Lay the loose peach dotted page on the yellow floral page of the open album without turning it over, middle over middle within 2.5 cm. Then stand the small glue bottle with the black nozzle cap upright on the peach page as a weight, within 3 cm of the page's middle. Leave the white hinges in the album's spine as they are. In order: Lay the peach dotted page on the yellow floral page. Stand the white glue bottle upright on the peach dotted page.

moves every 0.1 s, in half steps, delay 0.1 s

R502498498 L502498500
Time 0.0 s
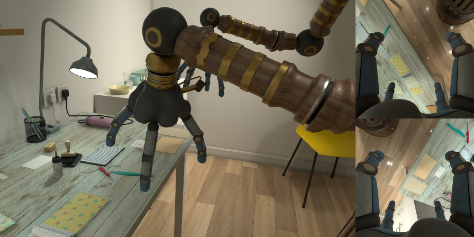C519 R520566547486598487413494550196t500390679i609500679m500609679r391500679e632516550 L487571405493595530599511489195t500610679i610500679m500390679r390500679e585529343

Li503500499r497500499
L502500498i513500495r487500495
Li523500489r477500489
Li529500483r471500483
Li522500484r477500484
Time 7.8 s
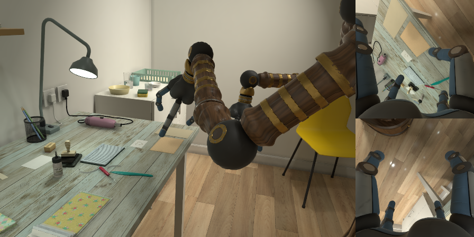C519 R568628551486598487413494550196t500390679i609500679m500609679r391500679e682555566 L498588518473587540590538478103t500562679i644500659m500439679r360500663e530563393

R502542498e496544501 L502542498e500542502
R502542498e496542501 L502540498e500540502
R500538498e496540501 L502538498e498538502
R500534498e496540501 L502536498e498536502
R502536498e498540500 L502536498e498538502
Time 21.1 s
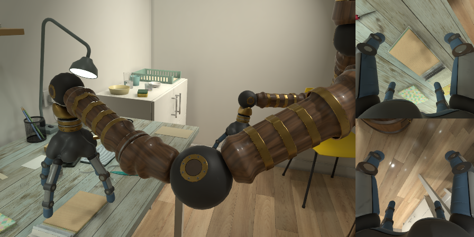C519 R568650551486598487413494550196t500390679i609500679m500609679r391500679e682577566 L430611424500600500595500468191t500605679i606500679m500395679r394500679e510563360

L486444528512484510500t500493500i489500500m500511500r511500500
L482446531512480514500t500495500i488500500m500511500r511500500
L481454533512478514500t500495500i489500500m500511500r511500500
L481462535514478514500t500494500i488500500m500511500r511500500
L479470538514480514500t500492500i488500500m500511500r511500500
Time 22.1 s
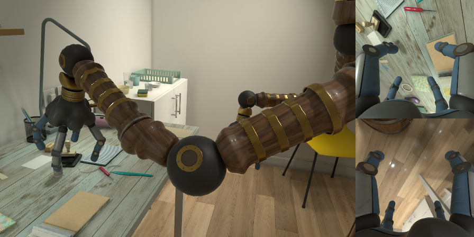C519 R568650551486598487413494550196t500390679i609500679m500609679r391500679e682577566 L418593445475595517597524506129t500579679i569500679m500430679r430500679e509562368

L474502544512478514500t500491500i488500500m500512500r512500500
L473506547515480516500t500489500i488500500m500512500r512500500
L473510549515480516500t500488500i488500500m500513500r513500500
L473518551512480514500t500488500i488500500m500513500r513500500
L473524549512482512500t500487500i488500500m500513500r513500500
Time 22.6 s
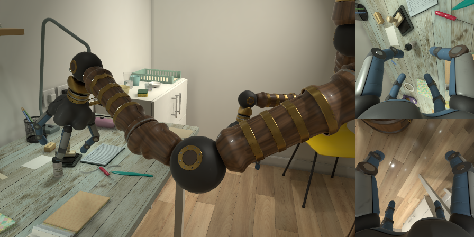C519 R568650551486598487413494550196t500390679i609500679m500609679r391500679e682577566 L409594458459589522589534529095t500563679i551500679m500449679r448500679e510565375

L478524540507490509500t500487500i494500500m500506500r506500500
L484518529503496506500t500487500i495500500m500505500r505500500
L492508513t500497499i497500499m500503499r503500499
Lt500497499i493500498m500507498r508500498
Lt500496500i499500500m500501500r501500500
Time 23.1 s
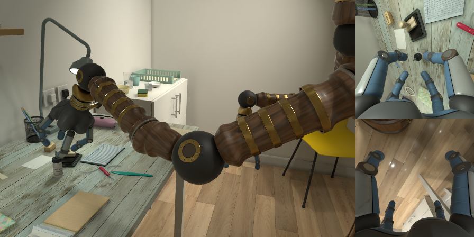C519 R568650551486598487413494550196t500390679i609500679m500609679r391500679e682577566 L403599469452585522584538539064t500544679i539500679m500461679r460500679e511565383

hold
L500502498t500496500
L490512503
L481526507i501500500m500499500
L477542508t500499500
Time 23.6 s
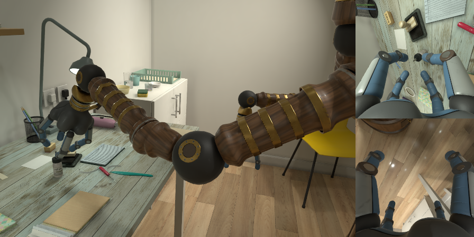C519 R568650551486598487413494550196t500390679i609500679m500609679r391500679e682577566 L402601469451584522584538539058t500540679i538500679m500462679r462500679e511565383

L481554507t500497500i497500500m500503500r503500500e499492518
L490556502t500495500i495500500m500505500r505500500
L500552498t500495500i495500500m500505500r505500500
L504542497t500495500i495500500m500505500r505500500
L502526498t500499499i497500499m500503499r503500499
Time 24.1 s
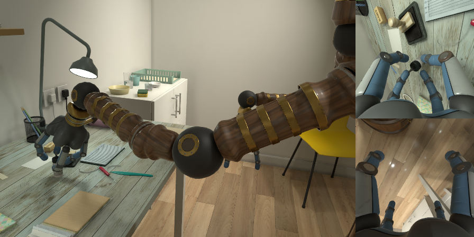C519 R568650551486598487413494550196t500390679i609500679m500609679r391500679e682577566 L398615471452585522584538539050t500535679i534500679m500466679r466500679e512565387

L502512498t500496498i493500497m500508497r508500497
Lt500499500i499500500m500501500r502500500
Lt500497500i496500499m500504499r504500499
Lt500501501i501500501m500499501r499500501
Lt500495501i495500501m500505501r505500501
Lt500490501i491500501m500510501r510500501
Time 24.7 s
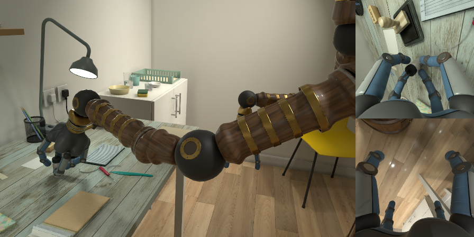C519 R568650551486598487413494550196t500390679i609500679m500609679r391500679e682577566 L398619471451584522584538539039t500531678i529500678m500472678r472500678e512566388

Lt500488500i489500500m500511500r511500500
Lt500499499i498500499m500502499r502500499
Lt500498496i494500495m500506495r505500495
Lt500495495i490500493m500510493r510501493
Lt500493496m500510494r511500494
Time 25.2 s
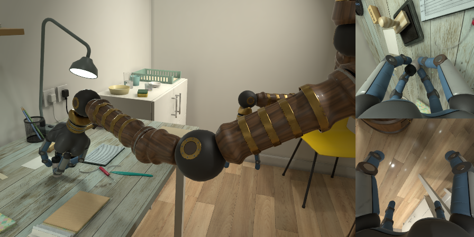C519 R568650551486598487413494550196t500390679i609500679m500609679r391500679e682577566 L398619471451584522584538539029t500525679i524500679m500477679r476500679e512566388

L502496498
L502490498m500508496
L502482498
L502470498r510501495
L502464498
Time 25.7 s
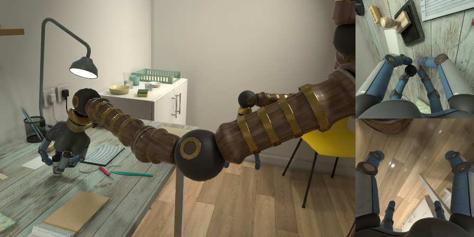C519 R568650551486598487413494550196t500390679i609500679m500609679r391500679e682577566 L398617471451584523584538539027t500524678i523501678m500478678r477500678e512566387

L502474498
hold
hold
hold
L513490480500498500500
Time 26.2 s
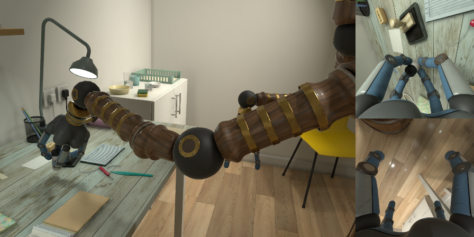C519 R568650551486598487413494550196t500390679i609500679m500609679r391500679e682577566 L398612471451584522584538539027t500524678i523501678m500478678r477500678e511565387

L528484459
L538486444500496498500e517532449
L545490435499494496500e522536448
L552494427499490496500e528540447
L555498423499488496500
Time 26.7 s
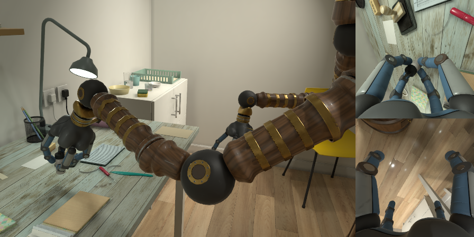C519 R568649551486598487413494550196t500390679i609500679m500609679r391500679e682577566 L407609458451585520583537542027t500524678i523501678m500478678r477500678e516573376

L556500419497488494500
L556500419497490494500
L556502419499490494500
L555504421499490494500e540536459
L550508430e539532462
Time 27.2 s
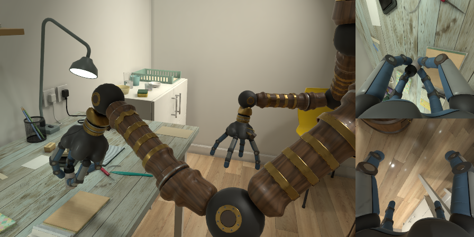C519 R568650551486598487413494550196t500390679i609500679m500609679r391500679e682577566 L423610436453587515579534550027t500524678i523501678m500478678r477500678e528586363

L543512439497496496500
L533520452
L523526466i491499496r511501494
L513524480
L505518491500500500500t500496498i494499497m500506497r508501496
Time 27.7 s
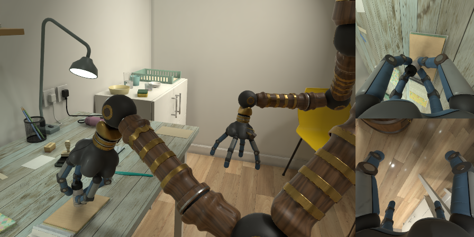C519 R568650551486598487413494550196t500390679i609500679m500609679r391500679e682577566 L432615423454588513579534552027t500524678i523500678m500478678r477500678e539595355

L501510496t500498499i498500499m500502499r503500499
Lt500501500i501500500m500499500r499500500
Lt500501500i501500500m500499500r499500500
Lt500502500i502500500m500498500r498500500
Lt500502500i502500500m500498500r498500500
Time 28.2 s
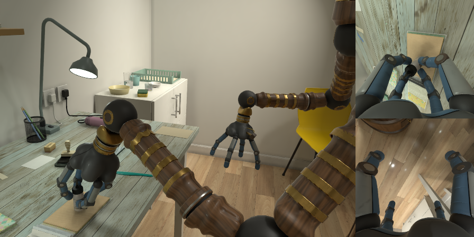C519 R568650551486598487413494550196t500390679i609500679m500609679r391500679e682577566 L432617423454588513579534552030t500526678i525501678m500476678r475500678e541596355

L502500498t500504500i504500500m500496500r496500500
Li504500500m500495500r495500500
hold
Lt500501500i503500500m500497500r497500500
Lt500501501i502500501m500497501
Lt500501501r498500501
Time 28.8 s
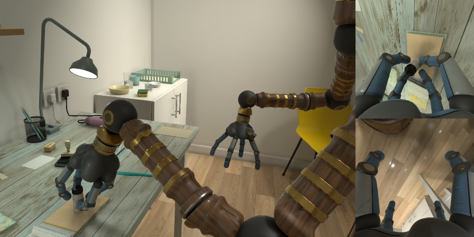C519 R568650551486598487413494550196t500390679i609500679m500609679r391500679e682577566 L432617423454588513579534552040t500530678i530501678m500470678r470500678e541596355

Li501500501
Lt500501500
hold
L502494498t500503500i502499500m500497500r498500500
L502478498t500508500i508499500m500492500r492500500
L502458498t500513500i513500500m500487500r487500500
L502438498t500515500i516500500m500484500r484500500e469474495
L506424497r489500500e464468491
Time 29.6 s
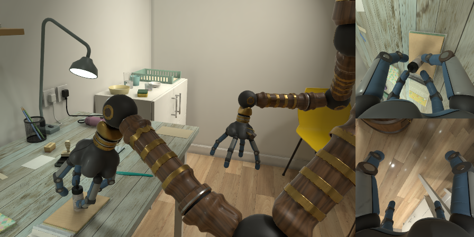C519 R568650551486598487413494550196t500390679i609500679m500609679r391500679e682577566 L432612423454588513579534552058t500540679i538500679m500462679r461500679e539595355

L529420490
L556426483
L576440478
L585452475e520514487
L585458475e520514487
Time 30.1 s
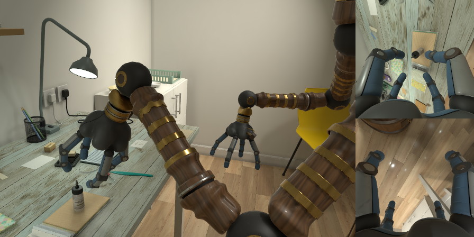C519 R568650551486598487413494550196t500390679i609500679m500609679r391500679e682577566 L443592420453587513579534552080t500550679i550500679m500450679r451500679e537592352

L579464476e519514493
L566472480e513506490
L550478482e499488466
L529490490e491482465
L509498495
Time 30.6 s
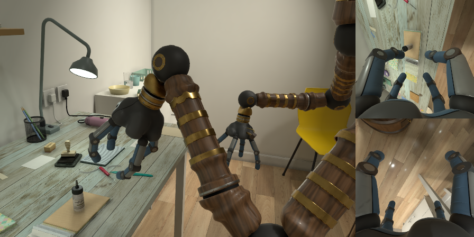C519 R568650551486598487413494550196t500390679i609500679m500609679r391500679e682577566 L462583414453587513578534552080t500550679i550500679m500450679r451500679e542594347

hold
hold
hold
hold
hold
